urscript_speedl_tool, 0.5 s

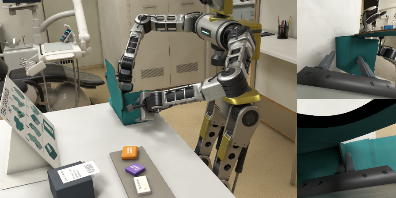R -175 636 1573, -25 96 -9, -33 0 94, 2. L -73 576 1340, -41 51 76, 3 -82 57, 70. Base. Camera 1502, -2 36 93, 100 5 0

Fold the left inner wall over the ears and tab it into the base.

speedl(in_tool([0.000, 0.000, 0.000, 0.00, 0.00, 0.00]), a=5) # right
rq_move(255) # right
speedl(in_tool([-0.012, 0.054, 0.043, 0.46, 0.15, 0.18]), a=5) # left
rq_move(109) # left
set_base([0.000, 0.000, 0.000])
